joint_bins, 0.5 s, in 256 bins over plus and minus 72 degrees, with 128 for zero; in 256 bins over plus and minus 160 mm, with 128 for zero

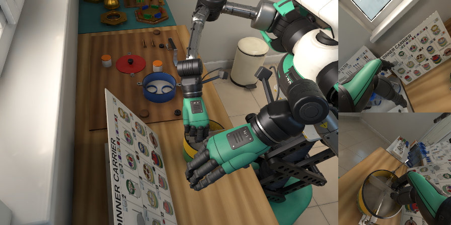R joints 111 24 -103 95 119 -45 -29, 460 96 107, -2 5 -100, 1 100 5, 0, tips 14 41 124, 23 54 125, 5 54 125, -10 43 56, -22 42 50. L joints 95 70 -47 106 78 -97 30, 505 334 315, 0 0 -100, -100 0 0, 96, tips 15 12 123, 21 -106 124, 4 -106 125, -13 -107 122, -28 -104 102. Torso joints 202. Base. Camera 669 597 802, -14 -66 -74, -98 18 2

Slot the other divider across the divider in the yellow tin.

134 130 124 137 117 136 137 0 128 128 128 128 128 128 128 128 128 128 128 128 128 128 128 128 128 128 128 128 128 128 255 128 128 128 128 128 128 128 128 128 128 128 128 128 128 128 128 128 128 128
